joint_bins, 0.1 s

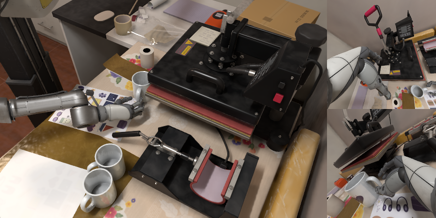R joints -22 34 -27 113 57 -2 35, 424 -199 72, 35 86 -36, 93 -35 8, 32, tips 15 27 134, 25 75 135, 6 75 135, -11 75 131. L joints 127 42 -85 128 89 -81 114, 484 -65 583, 0 0 -100, -100 0 0, 104, tips 9 10 133, 25 -112 135, 6 -113 135, -11 -113 131. Torso joints 932. Camera 584 -931 886, -4 65 -76, 100 6 0

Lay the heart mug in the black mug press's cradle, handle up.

129 125 128 126 127 127 127 59 127 132 126 128 127 127 128 128 128 128 128 128 128 128 128 128 128 128 128 255 128 128 128 128 128 128 128 128 128 128 128 128 128
